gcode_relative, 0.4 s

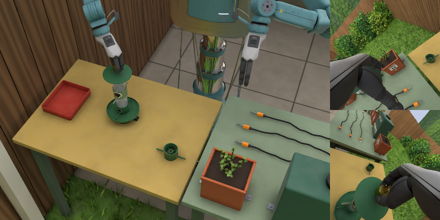R 442 -305 1054, 1 0 -100, 70 71 1, 22, tips 15 26 124, 21 64 125, 4 63 125. L 439 181 1146, 0 0 -100, -100 0 0, 96, tips 15 12 123, 21 -106 124, 4 -106 125. Base. Camera 1487 203 2137, -62 -19 -76, -27 96 -2

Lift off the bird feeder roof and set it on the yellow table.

T1 G91 G1 X2.1 Y18.1 Z29.7 A0.0 B0.0 C0.0 S7.0
T1 M100 (thumb) 0.0 0.9 0.0
T1 M100 (index) -0.1 -1.2 -0.2
